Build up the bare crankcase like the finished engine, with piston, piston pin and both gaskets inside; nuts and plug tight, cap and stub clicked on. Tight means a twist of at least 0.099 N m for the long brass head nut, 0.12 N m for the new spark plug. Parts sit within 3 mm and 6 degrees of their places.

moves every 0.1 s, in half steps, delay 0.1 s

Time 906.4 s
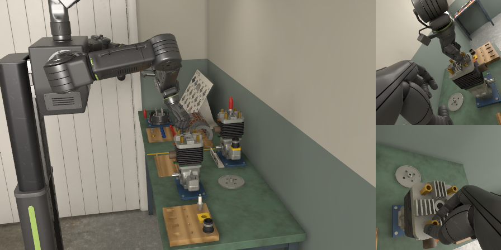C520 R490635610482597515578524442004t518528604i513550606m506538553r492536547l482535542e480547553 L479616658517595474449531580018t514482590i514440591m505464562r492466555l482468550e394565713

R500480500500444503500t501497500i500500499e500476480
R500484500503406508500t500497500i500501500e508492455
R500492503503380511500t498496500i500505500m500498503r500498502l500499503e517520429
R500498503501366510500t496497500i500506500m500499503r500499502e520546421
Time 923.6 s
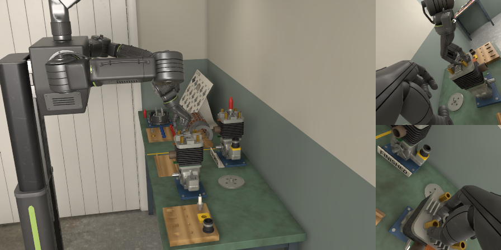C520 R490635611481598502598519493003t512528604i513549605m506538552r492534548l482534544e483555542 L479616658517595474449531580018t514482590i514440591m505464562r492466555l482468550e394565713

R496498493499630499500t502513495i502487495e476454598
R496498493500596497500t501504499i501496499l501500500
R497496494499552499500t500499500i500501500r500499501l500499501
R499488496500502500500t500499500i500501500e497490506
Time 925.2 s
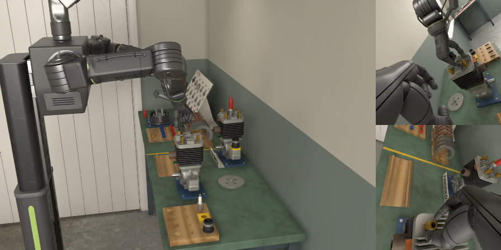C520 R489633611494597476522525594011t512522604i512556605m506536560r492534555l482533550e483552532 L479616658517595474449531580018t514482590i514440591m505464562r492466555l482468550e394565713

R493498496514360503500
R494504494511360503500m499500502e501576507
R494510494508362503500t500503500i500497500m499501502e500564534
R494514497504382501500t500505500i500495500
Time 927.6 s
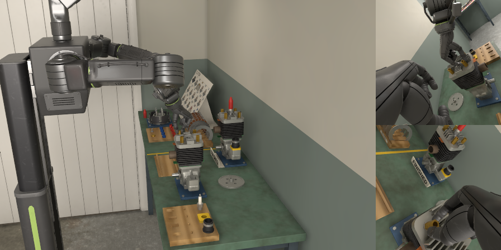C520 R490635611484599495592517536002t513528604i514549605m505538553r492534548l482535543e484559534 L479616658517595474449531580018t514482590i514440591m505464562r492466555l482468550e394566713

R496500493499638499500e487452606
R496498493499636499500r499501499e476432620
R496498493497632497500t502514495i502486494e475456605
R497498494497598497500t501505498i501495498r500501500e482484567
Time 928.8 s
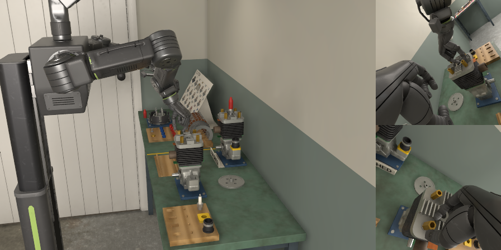C520 R489633611479598498597521508011t513522605i513556605m505536556r492534550l482534545e482547543 L479616658517595474449531580018t514482590i514440591m505464562r492466555l482468550e394565713

R499500501503360500500m500500503l500500503
R497500500503360500500m500500503r500500502
R493498501503360500500m500500502r500500502l500500501
R493498501503362500500m500500502
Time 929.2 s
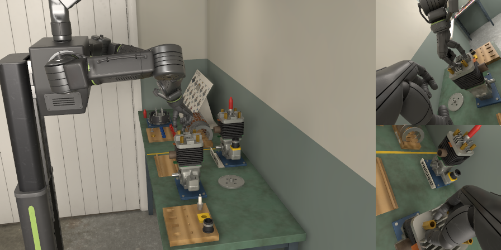C520 R489633611487598483560522577012t513522605i513557605m505536560r491534553l482534548e483552531 L479616658517595474449531580018t514482590i514440591m505464562r492466555l482468550e394565713

R496498501503362500500m500500502r500500502
R496498499507362501500m500500502l501500501
R497498497513362501500
R496504496513362504500m500501501e501578510
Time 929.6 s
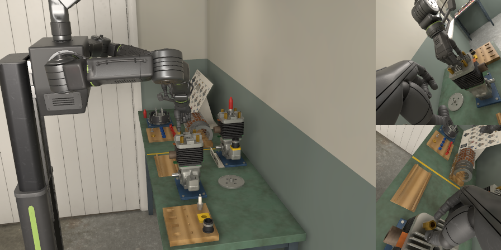C520 R489633611502598481484519597012t513522605i513557605m506536562r491534555l482534549e484559528 L479616658517595474449531580018t514482590i514440591m505464562r492466555l482468550e394565713

R494510494508364503500t500503500i500497500l500499501
R492512497504380501500t500506500i500495500
R493510499503404500500i500494500
R496506499501442501500t500505500i501494500
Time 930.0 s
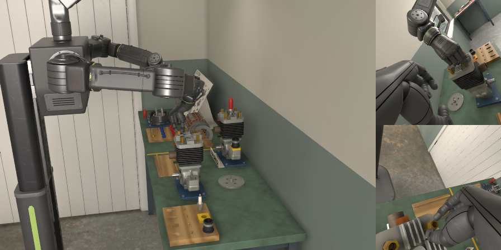C520 R489635611511599490423515562006t513526605i513552606m506537562r491534555l482533550e483569534 L479616658517595474449531580018t514482590i514440591m505464562r492466555l482468550e393565713

R497502497500472500500t500500499i501494500
Ri501494500
Rt500505499i500496499
Rt501513497i502490496m500500499r500500499l500500499
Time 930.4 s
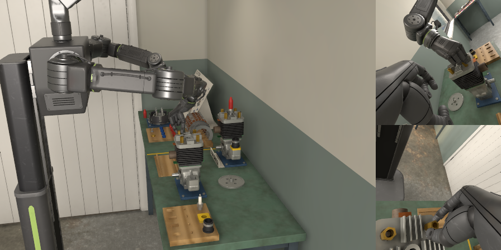C520 R489635611512599492416515552005t513526604i513549606m506537562r491534555l482533550e483570537 L479616658517595474449531580018t514482590i514440591m505464562r492466555l482468550e394565713

R500500497500504500500t502519495i503484493m500500497r500500497l501500498e500496503
R500500497500540500500t502520493i503482492e501490482
R501500499500584500500m500500497l501501498
R500500497501618499500i501482492m500500497r500500498l501500498e503464446
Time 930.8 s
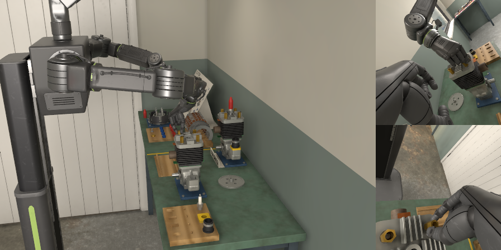C520 R489635611511599489428515567000t510529604i520547606m506537559r492534553l482533548e483568534 L479616658517595474449531580018t514482590i514440591m505464562r492466555l482468550e394565713

R501498496503632500500t506518493i497483492r500500498
R501498496503632500500t509517494m500500497r500500498l500500498
R504498499503628500500
R503500497503626500500m500500498r500500498l500500498e499464490
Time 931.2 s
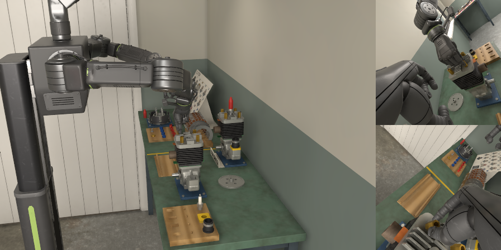C520 R489636611500599484496516599002t513529604i513549606m506537556r492534551l482533546e484558527 L479616658517595474449531580018t514482590i514440591m505464562r492466555l482468550e394565713

R501498496503628500500i504481492m500500498r500500498l500500498
R500498494504632499500
R500498494503636497500
R500498494501636496500t502517494m500501498r500501498l500501499e503524545
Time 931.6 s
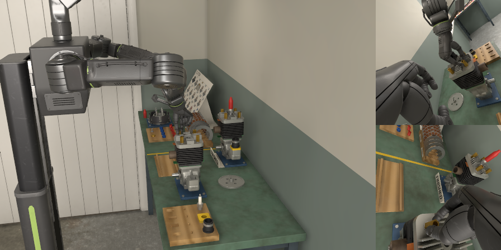C520 R490635611489599490566515574002t515529604i513549606m506537554r492534549l482533544e484560527 L479616658517595474449531580018t514482590i514440591m505464562r492466555l482468550e394565713

R497498494500636497500e503508571
R497498494500636497500e497474593 Le503498500
R497500494500636497500e490448612
R496498493497636497500e479430626
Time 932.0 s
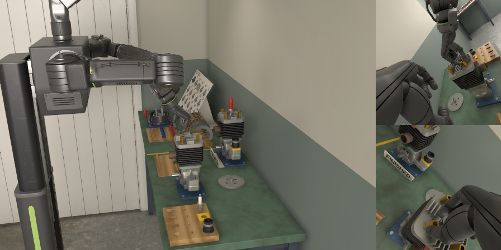C520 R490636611486599501599514503002t514529605i513549606m506538553r492535547l482534543e483557541 L479616658517595474449531580018t514482590i514440591m505464562r492466555l482468550e394565713

R496498493497634497500t501516494i503483493r500501500l500501500e473444615
R497498494497606497500t500507498i501492498e475464588
R496498496499566499500t500499500i500501500r500499500l500499500
R499492496497516500500i500501500r500499500l500499500
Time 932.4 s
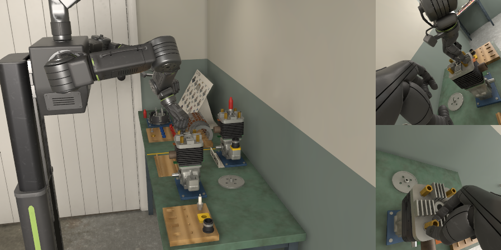C520 R489635611491599508580512442004t513528605i513550606m506538552r492535547l482535543e479549556 L479616658517595474449531580018t514482590i514440591m505464562r492466555l482468550e394565713

R499484496499476501500t501498500i500501500
R500482497501434504500t501498500i500502500e503468472
R500486500504400510500t500497500i499504500e507466448
R500494500503376511500t499496500i499505500m500499504r500500503l500500501e517496418
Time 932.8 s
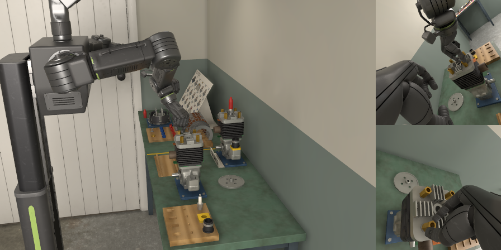C520 R490633610486599505593515467007t514525605i513553606m506538552r492534547l481534543e480545552 L479616658517595474449531580018t514482590i514440591m505464562r492466555l482468550e394565713

R499498501501364507500l501499504e524542397
R499500501501362501500m500499507r500499506e521552394
R500500500501362499500i500501499m500500504
R497500500503364500500
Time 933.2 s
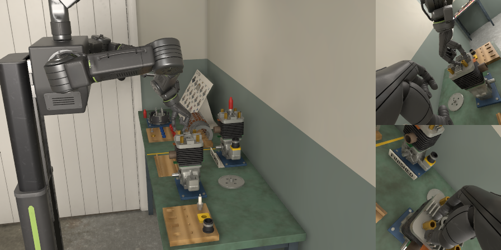C520 R489633611484598492587518545012t513522605i512556606m506537559r492533553l482533547e483550536 L479616658517595474449531580018t514482590i514440591m505464562r492466555l482468550e394565713

R494498503503362500500t499500500m499500502r500500502l500500501e497484463
R494498503503366500500l500500501
R496496501503370500500m500500502l500500501
R497496500506372500500m500500502l500500501e506560475
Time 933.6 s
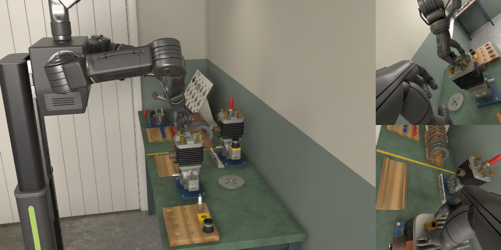C520 R489633611495598482528519594012t513522605i512557605m505537561r492533555l482533548e483548531 L479616658517595474449531580018t514482590i514440591m505464562r492466555l482468550e394565713

R497498497510370501500r500500501l500500501
R497502494513366504500l500500502
R496508493510362504500i500499500
R494512497506372503500t500506500i500496500
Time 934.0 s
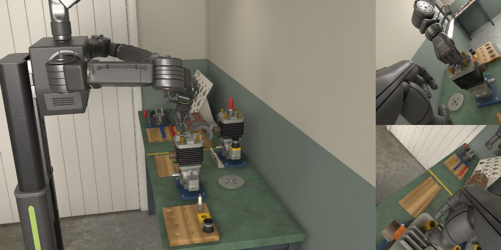C520 R489634610505599487453514587012t513522605i512557605m505536562r492533556l482533550e484564528 L479616658517595474449531580018t514482590i514440591m505464562r492466555l482468550e394565713

R493512499504394501500e499538558
R494508500503428500500t500506500i500496500e499518547
R496502499501460499500t500506499i501495500
R499500496t500501499
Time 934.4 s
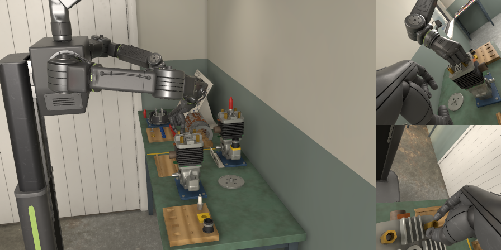C520 R489635611510599493416512553005t513527605i513552605m505536562r492533556l482533550e483570536 L479616658517595474449531580018t514482590i514440591m505464562r492466555l482468550e394565713

Ri501495500
Rt500502499i500498500
Rt501509498i501493498r500501499l500500499
R499500499500526500500t501515496i502487495m500500497r500500498l501500498
